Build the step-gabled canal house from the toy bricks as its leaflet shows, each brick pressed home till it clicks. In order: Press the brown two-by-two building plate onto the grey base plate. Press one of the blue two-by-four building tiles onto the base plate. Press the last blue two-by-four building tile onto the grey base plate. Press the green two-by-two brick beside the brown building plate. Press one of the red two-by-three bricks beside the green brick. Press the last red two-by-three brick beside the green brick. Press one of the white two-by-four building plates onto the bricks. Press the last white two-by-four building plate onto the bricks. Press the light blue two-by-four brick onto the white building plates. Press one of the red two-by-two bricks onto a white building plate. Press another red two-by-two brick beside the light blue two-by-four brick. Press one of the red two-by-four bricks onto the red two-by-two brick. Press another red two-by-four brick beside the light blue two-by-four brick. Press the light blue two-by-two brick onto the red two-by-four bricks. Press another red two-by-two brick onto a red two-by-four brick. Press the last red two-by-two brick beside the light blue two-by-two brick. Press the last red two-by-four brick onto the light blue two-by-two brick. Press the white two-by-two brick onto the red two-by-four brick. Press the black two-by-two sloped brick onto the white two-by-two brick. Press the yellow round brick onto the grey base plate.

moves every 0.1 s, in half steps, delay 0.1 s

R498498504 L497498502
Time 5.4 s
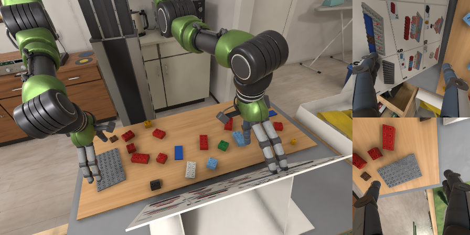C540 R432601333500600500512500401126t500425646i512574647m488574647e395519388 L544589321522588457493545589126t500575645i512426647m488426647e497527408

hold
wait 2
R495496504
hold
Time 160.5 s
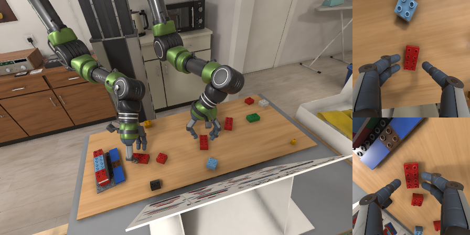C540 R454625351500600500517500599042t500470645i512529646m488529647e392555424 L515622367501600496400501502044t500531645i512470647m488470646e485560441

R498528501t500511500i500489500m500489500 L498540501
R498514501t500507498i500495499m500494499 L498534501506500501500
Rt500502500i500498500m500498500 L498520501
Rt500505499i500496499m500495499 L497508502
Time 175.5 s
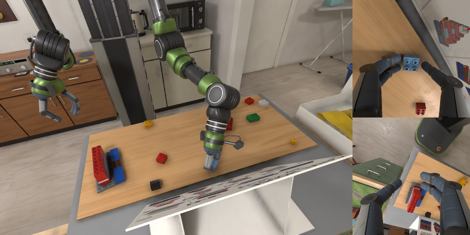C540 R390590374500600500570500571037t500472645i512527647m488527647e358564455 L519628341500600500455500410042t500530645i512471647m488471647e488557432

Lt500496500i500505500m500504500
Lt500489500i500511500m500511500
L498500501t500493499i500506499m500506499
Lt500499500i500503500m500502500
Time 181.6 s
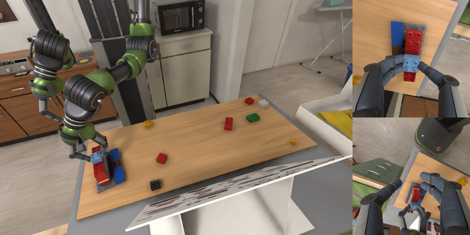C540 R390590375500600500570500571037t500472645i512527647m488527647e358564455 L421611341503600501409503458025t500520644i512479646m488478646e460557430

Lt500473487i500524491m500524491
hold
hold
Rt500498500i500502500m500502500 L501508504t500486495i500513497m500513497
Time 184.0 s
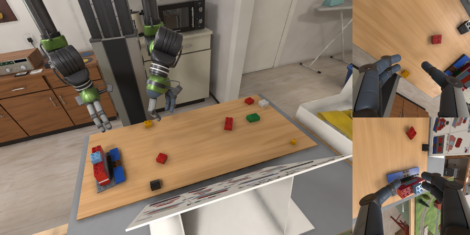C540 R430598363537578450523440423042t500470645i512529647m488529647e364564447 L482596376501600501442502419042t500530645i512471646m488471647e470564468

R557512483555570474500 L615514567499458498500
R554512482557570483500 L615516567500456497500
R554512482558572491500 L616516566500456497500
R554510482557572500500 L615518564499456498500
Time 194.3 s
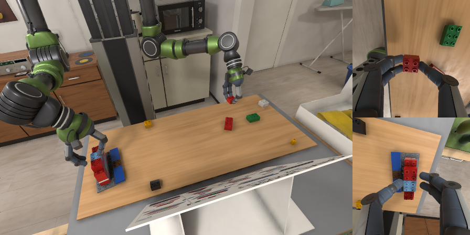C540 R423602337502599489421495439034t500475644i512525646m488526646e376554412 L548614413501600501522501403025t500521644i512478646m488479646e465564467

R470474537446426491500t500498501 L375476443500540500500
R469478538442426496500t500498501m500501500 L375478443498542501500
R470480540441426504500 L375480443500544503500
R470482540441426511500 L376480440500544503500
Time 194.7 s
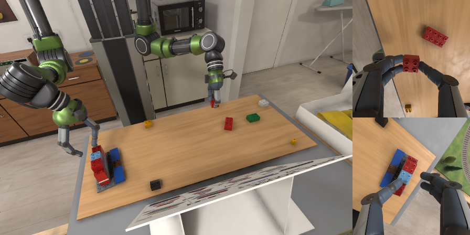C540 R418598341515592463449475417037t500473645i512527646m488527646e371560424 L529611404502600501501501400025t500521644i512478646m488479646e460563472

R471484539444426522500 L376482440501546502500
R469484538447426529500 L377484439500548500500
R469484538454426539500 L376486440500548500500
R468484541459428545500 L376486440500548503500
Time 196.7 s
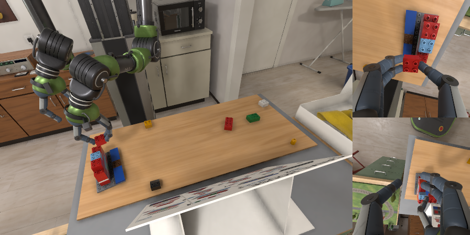C540 R392589372503600493580502560037t500472646i512527646m488527646e359564454 L421602351504600502409504458025t500521644i512478646m488479646e462560438

R489504516515464506500 L473508490
L490504497498502501500
R499500506 L498500501
Lt500474489
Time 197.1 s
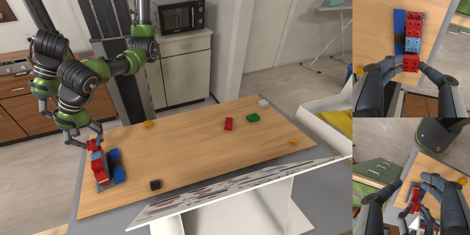C540 R390590374500600500570500572037t500472646i512527646m488527646e358564455 L417603349504600502408504460025t500521644i512478646m488479646e460559436

hold
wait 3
R502500503 L502500503
hold
hold
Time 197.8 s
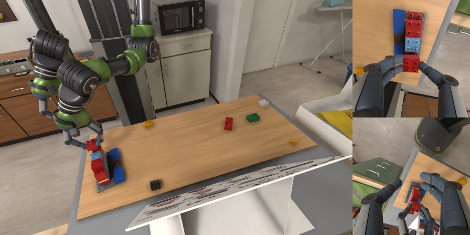C540 R390590375501600500570500572037t500472646i512527646m488527646e358564455 L418604349503600502408504460025t500521644i512478646m488479646e460559436

L501498502
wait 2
L501518504501500502500
L501534504502502503500
L502542503
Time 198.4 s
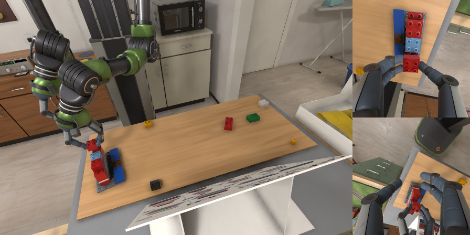C540 R391590375500600500570500572037t500472646i512527646m488527646e358564455 L418604349503600502408504460025t500521644i512478646m488479646e460559436

L502532499
L500518497498500501500
L499506496
L503500498
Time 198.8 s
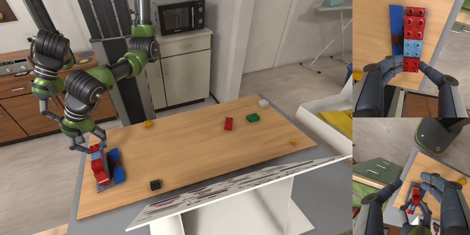C540 R391590375500600500570500572037t500472646i512527646m488527646e358564455 L418610349502600502408503461025t500521644i512478646m488479646e461559436

L506498501
L504498505
L499500506
L498508504
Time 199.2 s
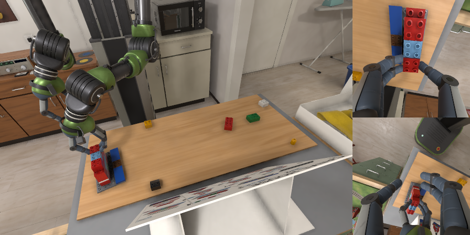C540 R391590375501600500570500572037t500472646i512527646m488527646e358564455 L418610349502600502408502461025t500521644i512479646m488479646e461559437

L500516503
L500522503
L500526503
L500522503
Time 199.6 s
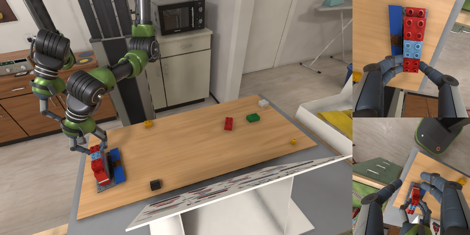C540 R391590375500600500570500572037t500472646i512527646m488527646e358564455 L418612349502600502408502461025t500521644i512479645m488479646e461559436

Lt500471486i500523492m500523492
hold
hold
R493498520 L500508503t500485495i500513497m500513497
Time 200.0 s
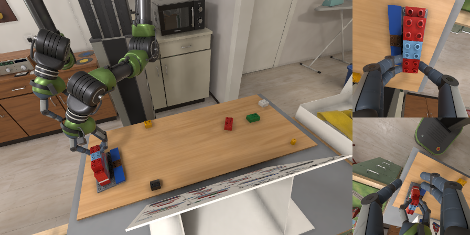C540 R391590375500600500570500572037t500472646i512527646m488527646e358564455 L418612349501600501408502461025t500520644i512478646m488478646e461559436

R486496545500498500500 L501500504t500501500i500501500m500501500
R479496573501496502500 L501498504t500502500i500499500m500499500
R476494588 L501494504t500501500i500501500m500501500
R476498585500496500500 L501474504500502500500t500501500i500499500m500500499
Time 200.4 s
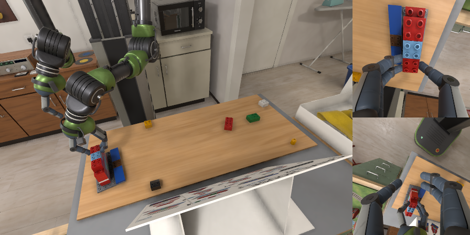C540 R388590383500600500569500573037t500472646i512527646m488527646e352563463 L418611349502600502408503461029t500522644i512476646m488476646e461559436

R478502571 L506452505500506500500t500502500i500498500m500498500
R488502544500498500500 L524434509498522501500t500506501i500495500m500495500
R496502521 L546432515498542501500t500506501
L571444522492564503500t500505501
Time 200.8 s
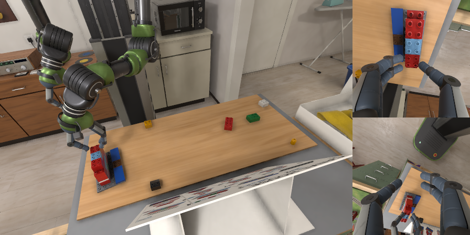C540 R385590393500600500568500574037t500472646i512527646m488527646e345561470 L419605350502600502406502465033t500525644i512474646m488475646e461559436

L586458528484580505500
L593472535470584503500
R501498504 L592482536456582501500
L589490539446578495500
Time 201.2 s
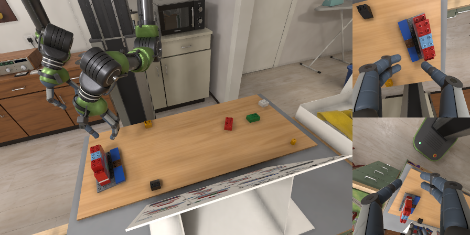C540 R385590394500600500568500574037t500472646i512527646m488527646e345561470 L433597353499600492400500507041t500529645i512471646m488472646e466561440

L585496537443576487500
L585500537443574477500
L587504533446570468500
L589506533451568457500
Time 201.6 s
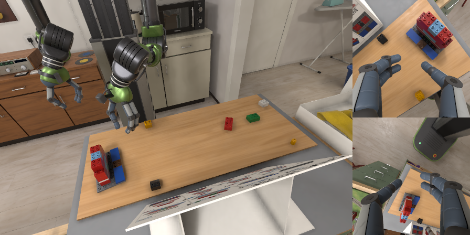C540 R385590394500600500568500574037t500472646i512527646m488527646e345561471 L450595360494590457417519553041t500530645i512471646m488472646e470564459

L593508535459568448500
L595510537471568437500
L597510537483566430500
L599512536492564426500
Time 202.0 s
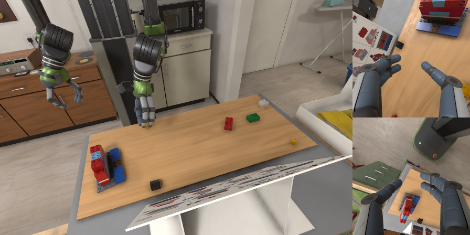C540 R385590394500600500568500574037t500472646i512527646m488527646e345561470 L467597365499579439456555571041t500530645i512471646m488472646e470564471

L601514535502562426500
L602516534512560426500
L604516532521560427500
L603518531530562433500
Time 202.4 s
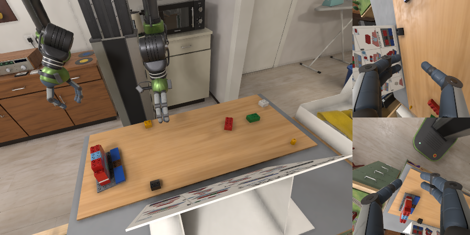C540 R385590394500600500568500574037t500472646i512527646m488527646e345561470 L485599371509578439511561579041t500530645i512471646m488472646e469564476

L600518530540564440500
L599518529551566452500
L596518526557566463500
L595520524561568475500
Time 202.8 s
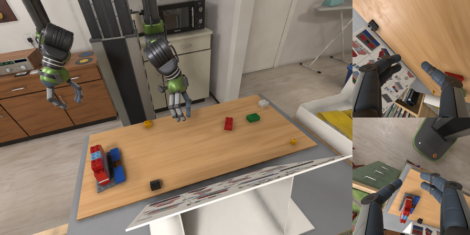C540 R385590394500600500568500574037t500472646i512527646m488527646e345561470 L502603377515588454559530576041t500530645i512471646m488472646e469564472

L595522524564570485500
L596524526561574495500
L599526526555578504500
L603528528543584508500
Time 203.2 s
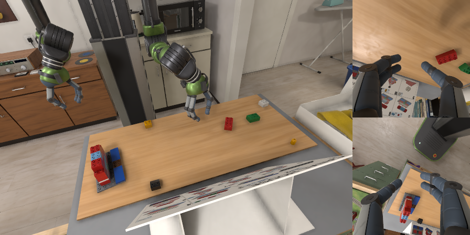C540 R385590394500600500568500574037t500472646i512527646m488527646e345561470 L519608382508598484588501548041t500530645i512471646m488472646e471564462

L607532530530588507500
L605538534515588504500
L598540532506584501500
L576540525502568499500
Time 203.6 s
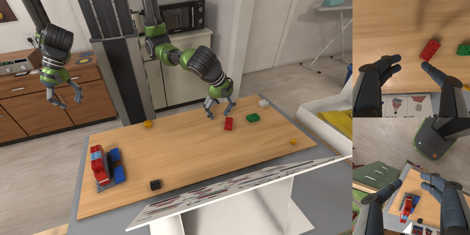C540 R385590394500600500568500574037t500472646i512527646m488527646e345561471 L535613387499600500600501505041t500530645i512471646m488472646e473564460

L555534517498548497500
L529522509498526497500
L512510503
hold
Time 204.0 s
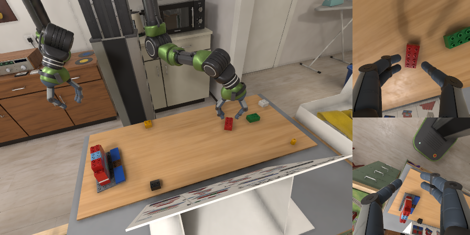C540 R385590394500600500568500574037t500472646i512527646m488527646e345561470 L546619391500600501596500472041t500530645i512471646m488472646e473564461

hold
hold
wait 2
L497498500
L496498501
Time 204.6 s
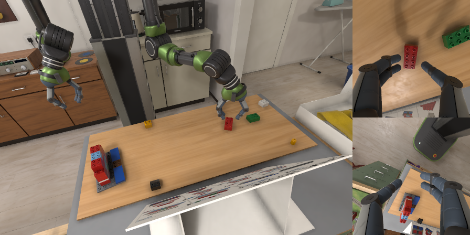C540 R385590394500600500568500574037t500472646i512527646m488527646e345561470 L546620391500600500596500471041t500530645i512471646m488472646e473564461

hold
hold
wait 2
R498504501 L498498501
R498514501e500514500 Le502514499
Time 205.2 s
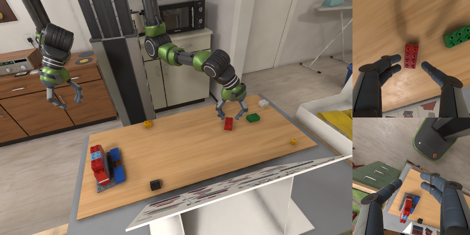C540 R385590394500600500568500574037t500472646i512527646m488527646e345561470 L546619391500600500596500471041t500530645i512471646m488472646e473564462

R498526501e500528500 Le502528499
R500534503e500538500 Le503538498
R500536503e500542500 Le503542498
R500538503e500540500 Le504540495
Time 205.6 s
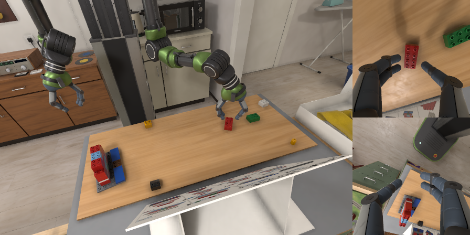C540 R385595394500600500568500574037t500472646i512527646m488527646e345564471 L546620390500600500596500471041t500530645i512471646m488472646e473568462

R498534501e500536500 Le504536495
R498526501e500528500 Le504528495
R498516501e500516500
hold
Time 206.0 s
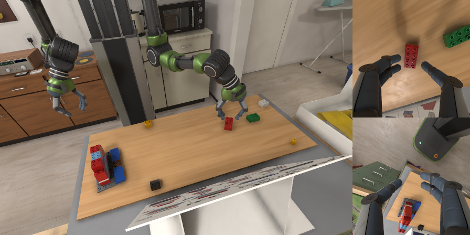C540 R385601394500600500567500574037t500472646i512527646m488527646e345571470 L546619390500600500596500471041t500530645i512471646m488472646e473574461

hold
hold
L500522503498502501500
L500540503
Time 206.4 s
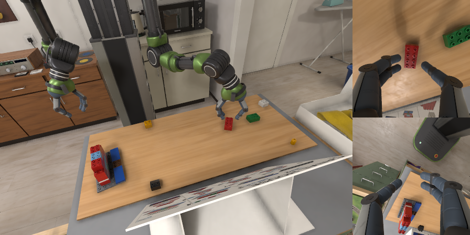C540 R385601394500600500568500574037t500472646i512527646m488527646e345572470 L546620390500600500596500471041t500530645i512471646m488472646e473575461

L498550504
L500544503t500496500i500504500m500503500
L500530503500500500500t500489500i500511500m500510500
Lt500493498i500505499m500505499
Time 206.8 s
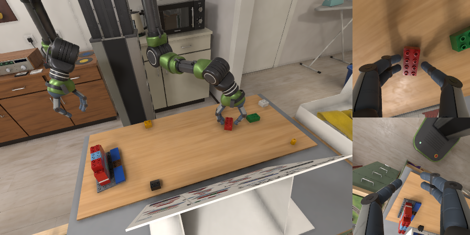C540 R385601394500600500568500574037t500472646i512527646m488527646e345572470 L546627391500600500595500470038t500528645i512473646m488473646e473575462

Lt500498500i500502500m500502500
Lt500495498i500504499m500504499
Lt500483494i500514496m500514496
Lt500472487i500522492m500522492
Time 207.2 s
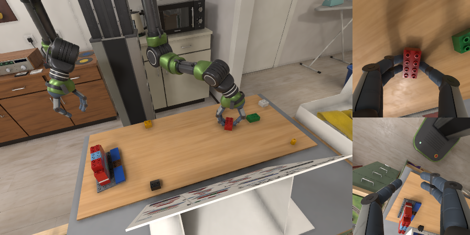C540 R385601394500600500568500574037t500472646i512527646m488527646e345572470 L546629391500600500595500470028t500523645i512477646m488477646e473575462

Lt500471486i500524491m500524491
hold
Lt500473488
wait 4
L497496502
L492482499500494500500
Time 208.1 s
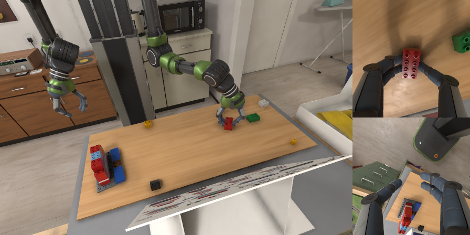C540 R385601394500600500568500574037t500472646i512527646m488527646e345572470 L546629391500600500595500470025t500520644i512478646m488478646e473575462

L481464494500484500500
L459452485500464500500
L435448476499444498500
L412450468495426496500
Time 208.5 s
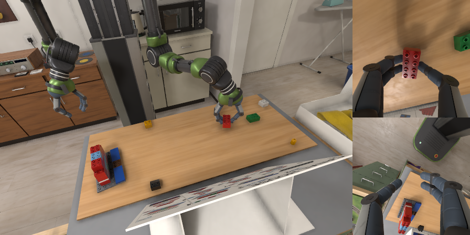C540 R385601394500600500568500574037t500472646i512527646m488527646e345572470 L541623389500600500599500483025t500520644i512478646m488478646e473575461

L401454464485416494500
L398460464474412492500
L401466467461416491500
L403472470448422494500
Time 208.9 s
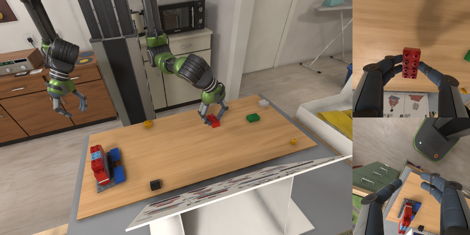C540 R385601394500600500568500574037t500472646i512527646m488527646e345572470 L523615381508599487592498538025t500520644i512478646m488478646e472575461

L406478475442426499500
L411480474436430508500
R500498503 L413482473436432518500
L410484470437436529500
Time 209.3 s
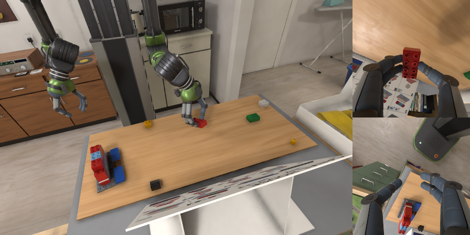C540 R385601394500600500568500574037t500472646i512527646m488527646e345572470 L507611376518589457568520571025t500520644i512478646m488478646e469575470

L407484469443438540500
L405484466451438551500
L402484466459440563500
L401484464470440570500t500474488i500525490m500525490
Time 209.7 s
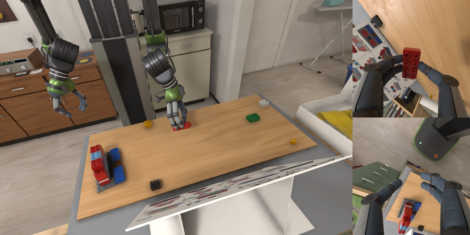C540 R385601394500600500568500574037t500472646i512527646m488527646e345572470 L491608369516577438528557578025t500520644i512478646m488478646e470575474

L403482463481442574500
L403482463489442576500
L401484461495442576500
L403484460503440575500
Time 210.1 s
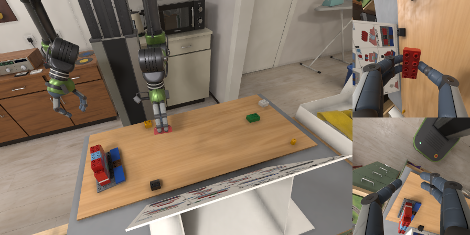C540 R385601394500600500568500574037t500472646i512527646m488527646e345572470 L476605363508575435480565573025t500520644i512478646m488478646e470575471

L403484460514438572500
L406484460526438565500
L409486461537436560500
L411486461546434548500
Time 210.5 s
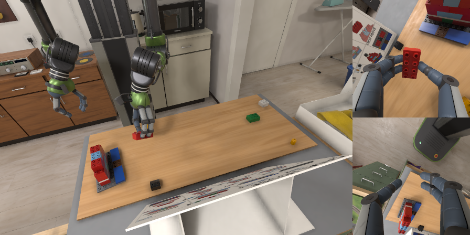C540 R385601394500600500568500574037t500472646i512527646m488527646e345572470 L459603357499583444431541560025t500520644i512478646m488478646e470575462

L413488460553432538500
L415488463557430527500
L417490465558426517500
L417490465553422508500
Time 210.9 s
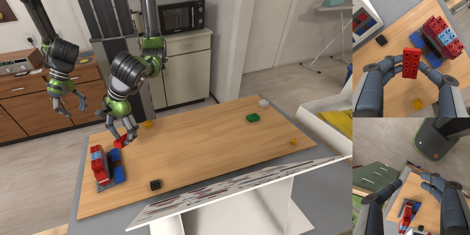C540 R385601394500600500568500574037t500472646i512527646m488527646e345572470 L442602350499597476404506527025t500520644i512478646m488478646e468572440

L414492464547420503500
L413494467533418501500t500475489
L417496469520420500500
L433504477509434498500
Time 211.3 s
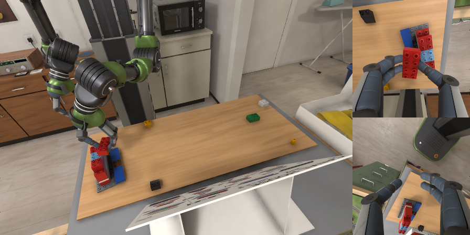C540 R385601394500600500568500574037t500472646i512527646m488527646e345572471 L429601344503600499401503486025t500520644i512478646m488478646e463568430

L454508485502454499500
L475510494498474501500
hold
hold
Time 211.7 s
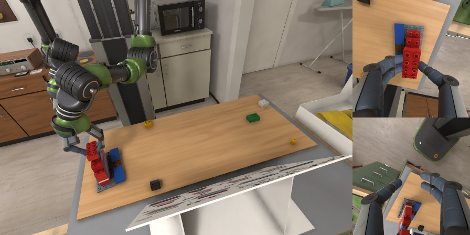C540 R385601394500600500568500574037t500472646i512527646m488527646e345572471 L421603341503600502409504460025t500520644i512478646m488478646e459567428

hold
hold
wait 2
L504498505
hold
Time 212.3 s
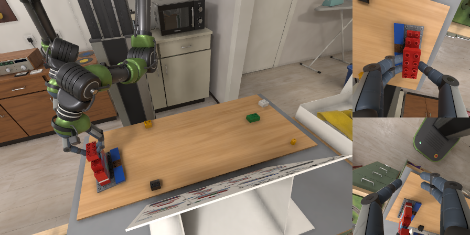C540 R385601394500600500568500574037t500472646i512527646m488527646e345572471 L421603341503600502409504460025t500520644i512478646m488478646e459567428

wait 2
L501500502
hold
L501502502
L500512503
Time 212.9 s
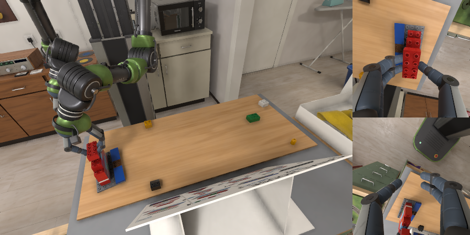C540 R385601394500600500568500574037t500472646i512527646m488527646e345572471 L422603342503600502409504460025t500520644i512478646m488478646e460567428

L500522503500500497500
L497518500
L498508497
L502500499
